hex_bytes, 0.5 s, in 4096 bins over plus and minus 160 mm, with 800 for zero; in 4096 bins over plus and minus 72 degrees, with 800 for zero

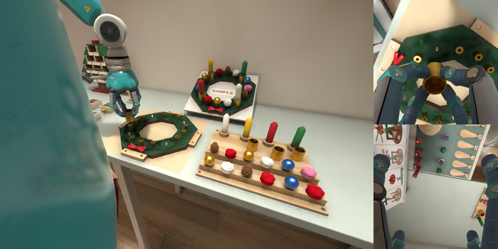R 512 -93 -59, 0 100 0, -55 0 83, 126, tips 0 -73 123, 72 0 123, 0 72 123, -72 0 123. L -180 217 443, -1 100 1, -82 -1 57, 22, tips 0 16 123, 18 0 123, 0 -19 123, -17 0 122. Base. Head 57 31. Camera 314, 0 51 86, 100 0 0

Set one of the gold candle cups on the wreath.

80080080080080080000080080080080080080080080080080080080084B89B804801801722F0B80080080080080080080080080080D8007FA800800800800800
